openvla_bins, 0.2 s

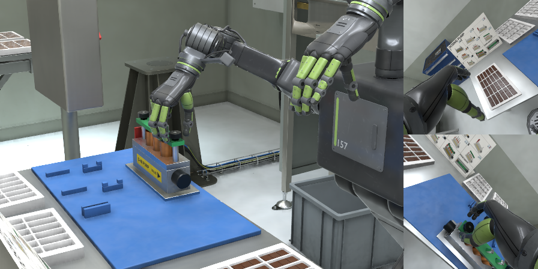R -62 -3 1460, 1 94 33, -73 24 -64, 45, tips 22 18 125, 24 78 125, 6 78 125, -10 40 66, -22 39 60. L 200 -56 1040, 1 95 32, 87 -17 46, 96, tips 15 12 123, 21 -106 124, 4 -106 125, -13 -107 122, -28 -104 102. Base. Camera 625, -1 -95 -32

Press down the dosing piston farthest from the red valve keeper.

129 127 129 128 128 128 126 124 126 128 128 128 128 128 128 128 128 128 128 128 128 128 128 128 128 128 128 128 255 128 128 128 128 128 128 128 128 128 128 128 128 128 128 128 128 128 128
